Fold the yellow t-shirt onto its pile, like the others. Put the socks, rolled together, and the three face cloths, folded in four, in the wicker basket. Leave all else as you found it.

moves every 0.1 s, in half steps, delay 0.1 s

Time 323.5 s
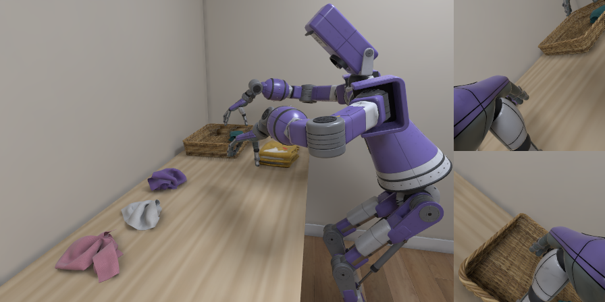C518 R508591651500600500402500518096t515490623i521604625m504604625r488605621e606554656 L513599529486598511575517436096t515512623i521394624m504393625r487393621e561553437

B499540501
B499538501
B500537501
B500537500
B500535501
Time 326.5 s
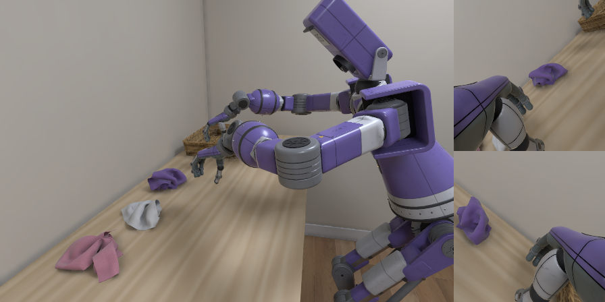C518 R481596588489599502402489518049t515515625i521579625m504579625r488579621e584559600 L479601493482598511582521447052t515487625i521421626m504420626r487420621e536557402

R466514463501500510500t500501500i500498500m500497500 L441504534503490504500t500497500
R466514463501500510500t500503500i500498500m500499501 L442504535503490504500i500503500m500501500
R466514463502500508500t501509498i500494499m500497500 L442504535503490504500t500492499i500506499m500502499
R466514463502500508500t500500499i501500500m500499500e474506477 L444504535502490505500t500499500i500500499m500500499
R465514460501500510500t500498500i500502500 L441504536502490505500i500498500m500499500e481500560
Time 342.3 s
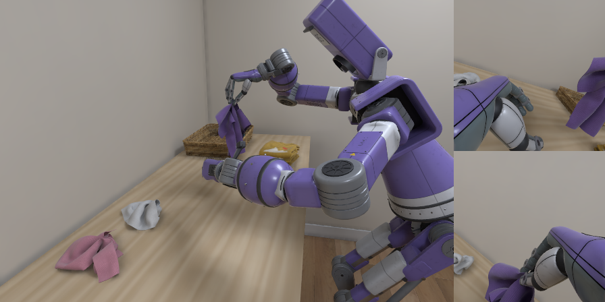C518 R502541526457590504410457509000t515537626i522551626m505550627r488547622e566544585 L493591488533539586593501463045t515483625i521423626m504423625r487423621e553564385

L496498541524516486500
L495498543524518486500e482562554
L495498543524518486500e483566559
L496498541523516487500e484558562
L496498541523516487500e487552566
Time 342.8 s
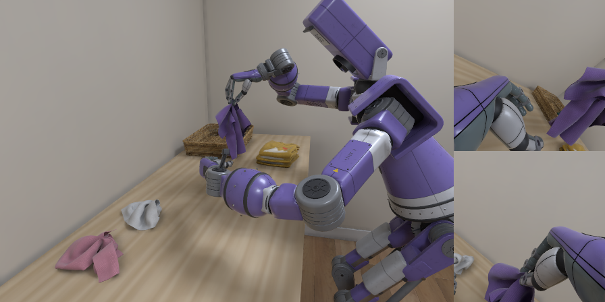C518 R502541526458590504410457509000t515537626i522551626m505550627r488547622e566544585 L492590498550515585586499449045t515483625i521423626m504423625r487423621e547579397

L496498537520512488500e488542560
L497500526514510492500e492530544
L498498512507504495500
hold
L500500500500500500500
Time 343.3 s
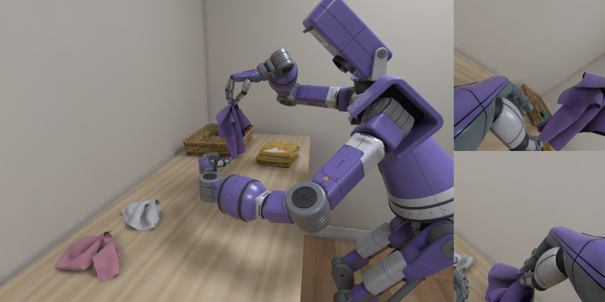C518 R502541526457590504410457509000t515537626i522551626m505550627r488547622e566544585 L492589505558500581581500442045t515483625i521423626m504423625r487423621e545588410

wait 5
L498500499
hold
hold
hold
hold
L502500508500502500500
L504502518500506500500
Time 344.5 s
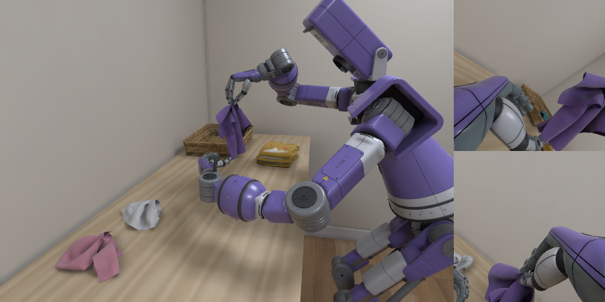C518 R502541526457590504410457509000t515537626i522551626m505550627r488547622e566544585 L492589505558500581581500442045t515483625i521423626m504423625r487423621e545588410

L509504530500510500500e492512535
L514506537500512500500
L517506539500508500500
L521502537500506500500
L523500533
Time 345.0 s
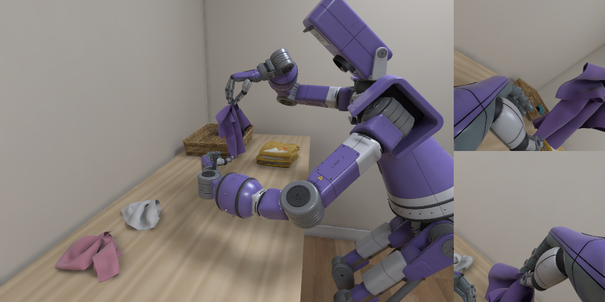C518 R502541526457590504410457509000t515537626i522551626m505550627r488547622e566544585 L494590512564500577577500436045t515483625i521423626m504423625r487423621e543590417

L526500532
L522500526
L516500516
L509500509
hold
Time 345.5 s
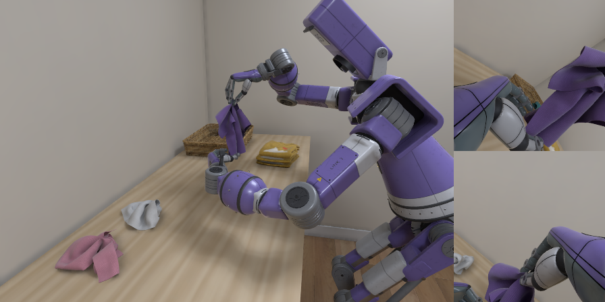C518 R502541526457590504410457509000t515537626i522551626m505550627r488547622e566544585 L500590519565500576576500435045t515483625i521423626m504423625r487423621e543592419

hold
hold
Lt500494500i500505500m500504501r500505500
hold
Li500506500m500505500r500505500
Lt500495500i500506500m500506500r500505500
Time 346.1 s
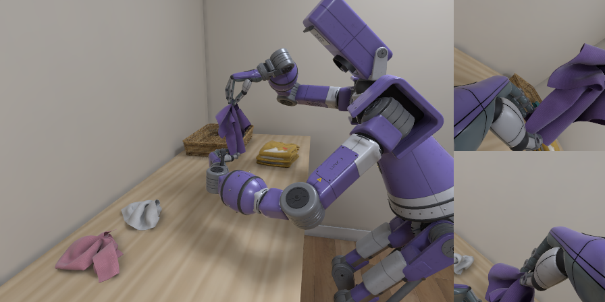C518 R502541526457590504410457509000t515537626i522551626m505550627r488547622e566544585 L501590520565500576576500435036t515478625i521427626m504427626r487427621e544592419

Lt500496500i500506500m500506500r500505500
Lt500495500i500506500m500505500r500505500
Lt500495500i500506500m500506500r500505500
Lt500495500i500506500m500506500r500505500
Lt500495500i500506500m500505500r500505500
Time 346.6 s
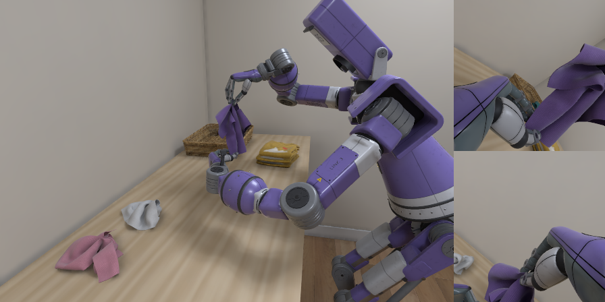C518 R502541526457590504410457509000t515537626i522551626m505550627r488547622e566544585 L501590520565500576576500435021t515472625i521436626m504435626r487435622e544592419

Lt500495500i500506500m500506500r500505500
Lt500495500i500506500m500506500r500505500
Lt500495500i500506500m500506500r500505500
Lt500495500i500506500m500506500r500505500
Lt500494499i500507499m500506499r500505500
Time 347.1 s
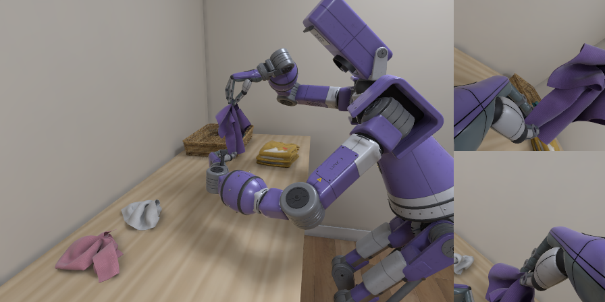C518 R502541526457590504410457509000t515537626i522551626m505550627r488547622e566544585 L501590520565500576576500435004t515464625i521445626m504444626r487442622e544592419

Lt500494499i500507498m500506499r500505500
Lt500494500m500506500r500505500
Lr500505500
Lt500493498i499505498m500501499r500505500
Lt502484494i498511496m500504497
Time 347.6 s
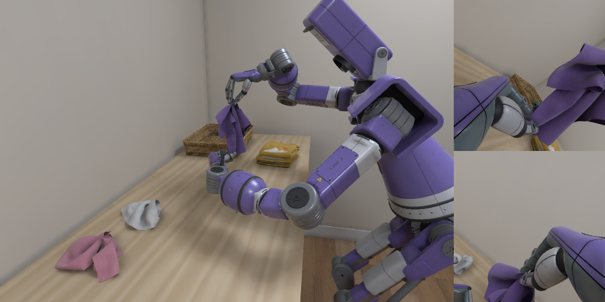C518 R502541526457590504410457509000t515537626i522551626m505550627r488547622e566544585 L501590520565500576576500435000t515461626i522449626m504451626r487450622e544592419

Lt503476490i498515494m501506496
Lt503475490i498516494m501507497
hold
hold
Li494511495
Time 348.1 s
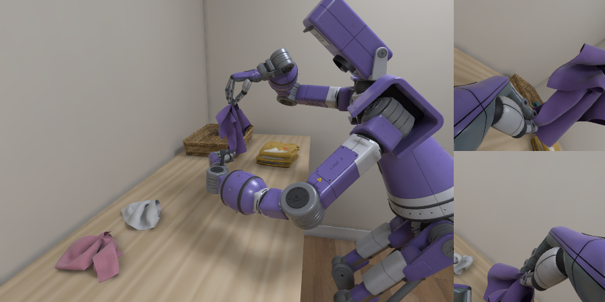C518 R502541526457590504410457509000t515537626i522551626m505550627r488547622e566544585 L501590520565500576576500435000t515460625i526453624m504452625r487453622e544592419

hold
hold
hold
hold
hold
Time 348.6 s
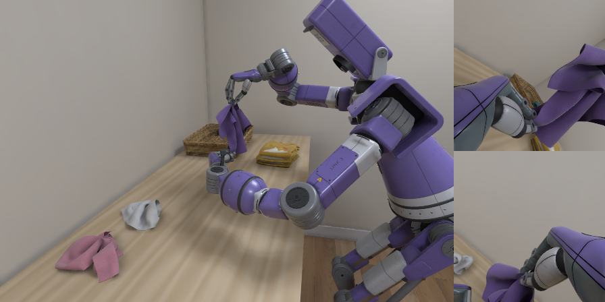C518 R502541526457590504410457509000t515537626i522551626m505550627r488547622e566544585 L501590520565500576576500435000t514459625i525453625m504452625r487453622e544592419

hold
hold
hold
hold
hold
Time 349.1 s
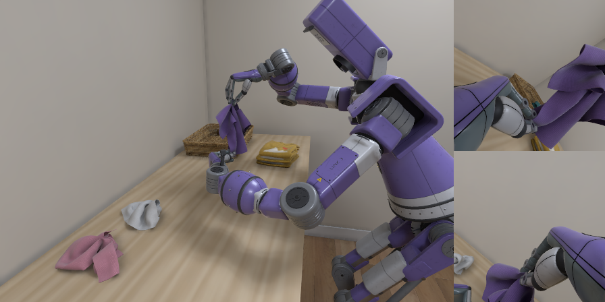C518 R502541526457590504410457509000t515537626i522551626m505550627r488547622e566544585 L501590520565500576576500435000t514459625i525453625m504452625r487453622e544592419

hold
hold
hold
hold
hold
hold
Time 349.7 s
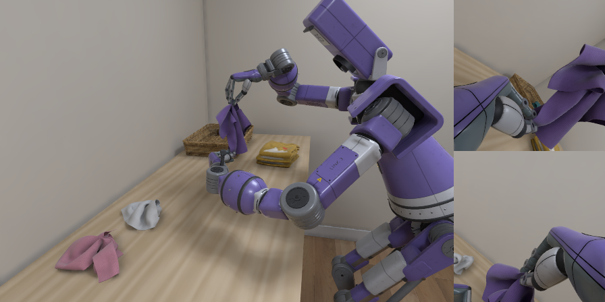C518 R502541526457590504410457509000t515537626i522551626m505550627r488547622e566544585 L501590520565500576576500435000t514459625i525453625m504452625r487453622e544592419

hold
hold
R502506505496500498500 L500492496496498503500
R503512511493500496500 L500482488492494507500
R505518516489498496500 L498472483484492512500
R506522519486498497500 L498466478481492514500
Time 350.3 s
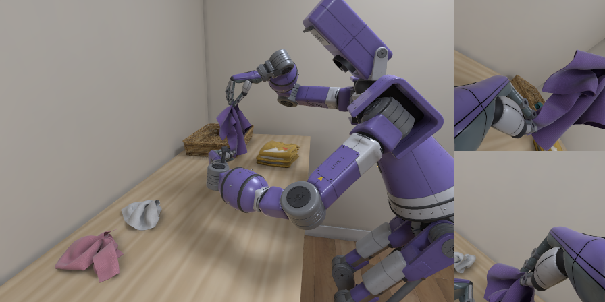C518 R503543527459591501409459510000t515537626i522551626m505550627r488547622e567545586 L500588518563505577577500437000t514459625i525453625m504452625r487453622e543591417

R506526522484498496500 L497462476478490515500
R506528522484500496500 L497462476477490517500
R508528523484500496500 L495460477477490517500
R506526522484498496500 L496464477480490516500e492434461
R505526523484498496500 L496462477480490516500e493432462
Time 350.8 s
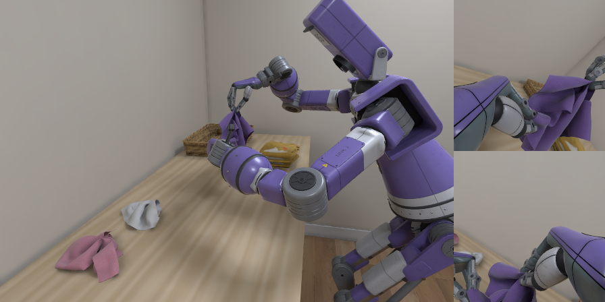C518 R505550532462592488408464515000t515537626i522551626m505550627r488547622e573552593 L499579512554529579583499444000t514459625i525453625m504452625r487453622e541577405

R506526522487498495500 L499464477477490517500e497438469
R506528522487498495500 L498464478477490517500e498444474
R506526522484500496500 L498462478478490515500e501446478
R506526522484500496500 L500464479478492515500e501450482
R506526522484498496500 L498460478477490517500
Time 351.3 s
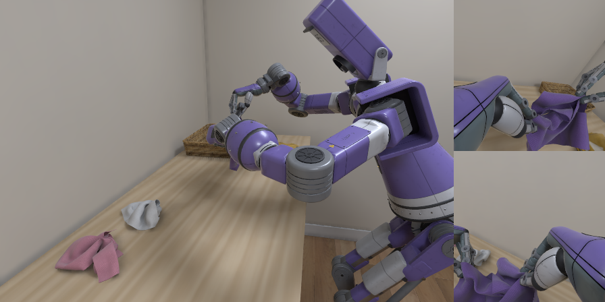C518 R506557537466591475406470518000t515537626i522551626m505550627r488547622e581559598 L498570507541551576588502452000t514459625i525453625m504452625r487453622e540561397

R506528522484498496500 L498464478477490517500
R506526522484500496500 L497464480480490516500
R506522519489500496500 L498470483482492513500
R504518514490498497500 L498478487486494508500
L499488493493498505500
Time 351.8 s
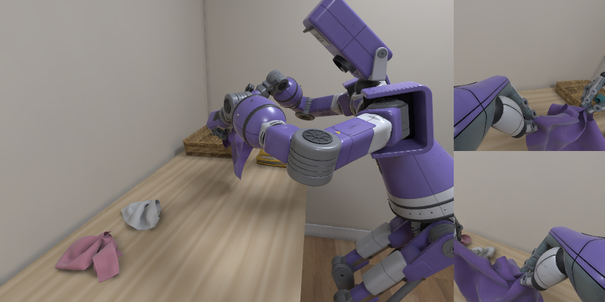C518 R508563542470588464405476520000t515537626i522551626m505550627r488547622e591564603 L497562501526569567591505459000t514459625i525453625m504452625r487453622e541551394

R501504503
hold
hold
hold
hold
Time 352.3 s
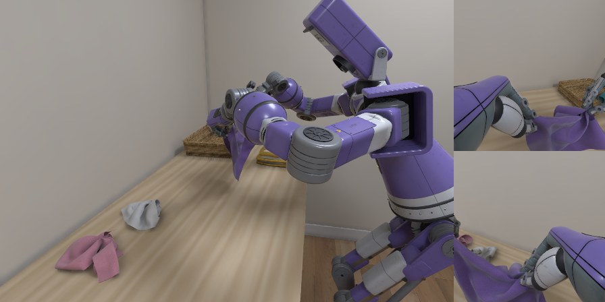C518 R508564542470587462405476520000t515537626i522551626m505550627r488547622e592565603 L497561501525571566591506459000t514459625i525453625m504452625r487453622e541550394

hold
hold
R501496507 L500494500495498502500
R502494513t501513495i499495498m499500498r499507501e510488508 L498490499490496506500
R505492516t500494499i500515502m499515500r499518502 L500486500486496508500
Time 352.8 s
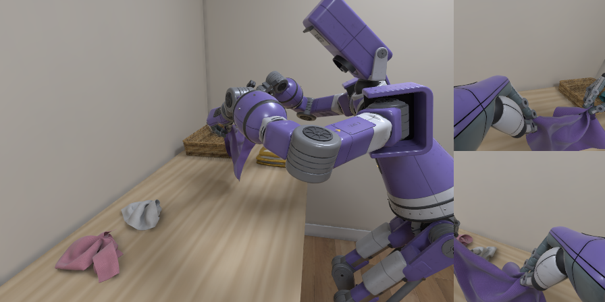C518 R508563543470588462405476520000t515537626i522551626m505550627r488547622e592565603 L497561500524572565591506460000t514459625i525453625m504452625r487453622e540549394

R505492516t500479499i499524501m499529501r499526500 L501486498486498508500
R505492516t500475500i499526499m500523500r500527500 L499486497486498508500
R504492514t500482500m500514499r501516498 L499488497486498508500
R502494508m500505498r501507499 L500492500
L500496500496498503500
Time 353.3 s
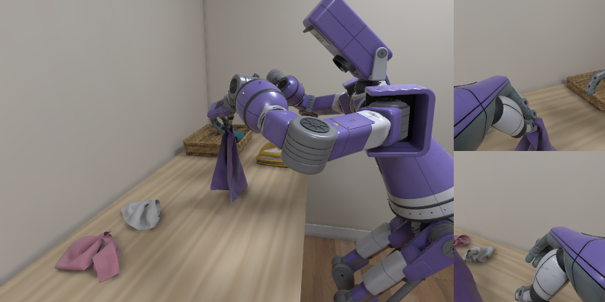C518 R510562547470587462405476520048t515515625i521578626m504577626r487579622e596563606 L497558500517581556592508461000t514459625i525453625m504452625r487453622e538545396

hold
R500500500
hold
hold
hold
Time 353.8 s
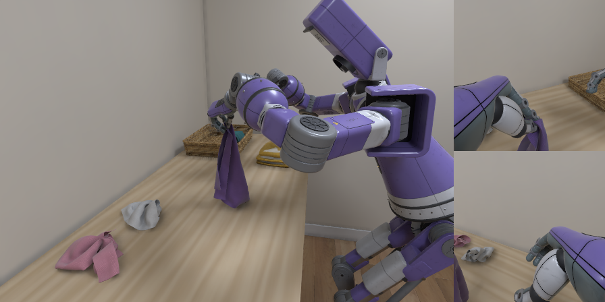C518 R510561547470587462405476520050t515514625i521579625m504579625r488580622e596563606 L496558500516582556592509461000t514459625i525453625m504452625r487453622e538545397

hold
R501508498494498499500 L500494500495500502500
R500516496488496498500 L498488499488498505500
R498526495480492496500 L498480499483496511500
R498532492473490495500 L499478497476494514500
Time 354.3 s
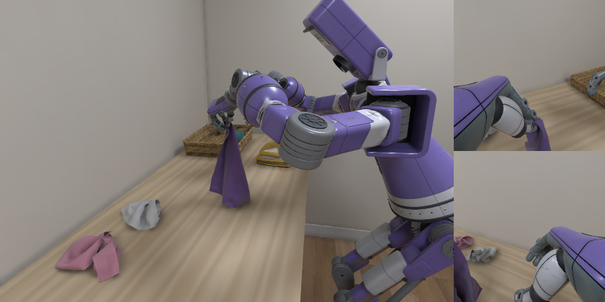C518 R510563546472585456404478520050t515514625i520579625m504579625r488580622e597564606 L496556499513585551592509462000t514459625i525453625m504452625r487453622e537543398

R499536490471488495500 L499474497473494515500
R499536490470488497500 L501476498473494515500
R499536490471488495500 L499476497475494516500e488462526
R499536490471490495500 L499476497475494516500e491462525
R499536490471490495500 L498476499473494515500e490460531
